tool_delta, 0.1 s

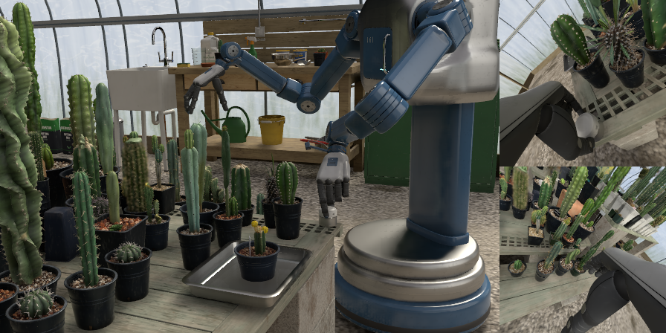R -195 303 2443, 0 100 0, -93 0 -36, 136, tips 21 -15 175, 30 148 177, 6 149 178, -18 150 173, -40 147 146. L 253 586 1818, 4 100 -3, 32 2 95, 34, tips 19 -28 176, 21 -103 177, 9 -62 94, -14 -58 84, -30 -58 76. Camera 1101, -1 23 97, 100 3 0

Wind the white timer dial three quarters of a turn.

R500501500500500500500 L500501511500500500485t504473494i504526494m500499496r499499496l500499497
